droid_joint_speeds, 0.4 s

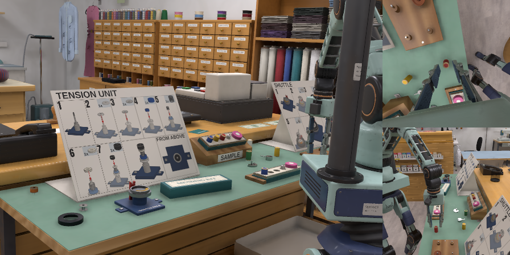R joints -3 45 -8 86 8 50 39, 596 -29 60, 0 1 -100, -74 -67 0, 40. Torso joints 381. Base. Camera -926 457 410, 98 -2 -19, -1 -100 5

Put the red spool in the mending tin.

[0.00, 0.06, 0.01, 0.01, 0.01, -0.06, 0.00, 0.71, 0.000, 0.000, 0.000, 0.000]
